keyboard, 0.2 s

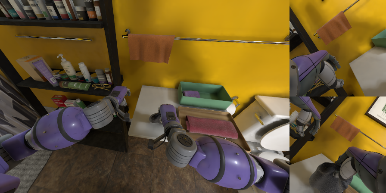R 86 404 284, 0 84 54, 1 -54 84, 6, tips 16 35 125, 25 56 126, 7 56 126, -11 43 56. L -98 372 359, 8 88 48, -14 48 -86, 36, tips 15 -21 124, 23 -73 126, 6 -73 125, -10 -40 66. Base. Head 9 45. Camera 533, 0 70 71, 100 0 0

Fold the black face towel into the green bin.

R> d1 r14 w11 k1 q5 x6
